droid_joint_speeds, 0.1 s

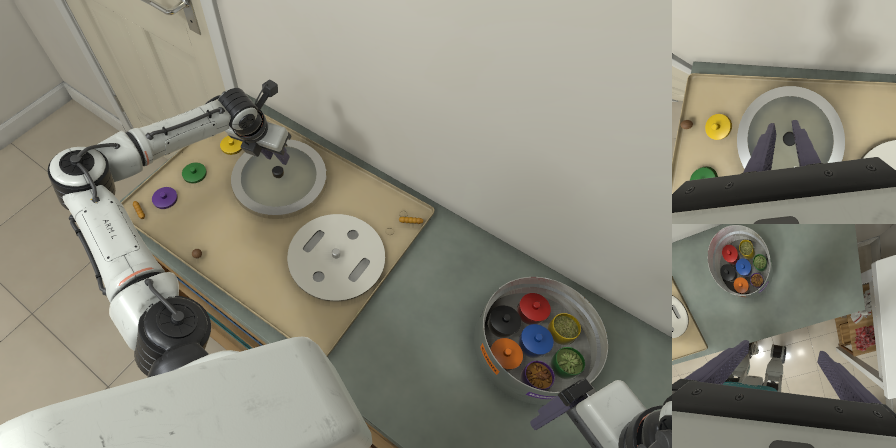R joints 119 31 -79 88 -64 115 -114, 416 -144 1155, 0 0 -100, 0 -100 0, 128. L joints 65 102 -77 90 85 -60 30, 367 686 867, 29 22 -93, 62 -79 0, 30. Torso joints 317. Base. Camera 155 -80 1808, 22 48 -85, 89 -46 -3

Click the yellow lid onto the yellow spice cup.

[0.00, 0.00, 0.00, 0.00, 0.00, 0.00, 0.00, 0.00, -0.07, 0.07, -0.17, -0.58, 0.33, 0.26, -0.36, 0.76, 0.000, 0.000, 0.000, 0.00]
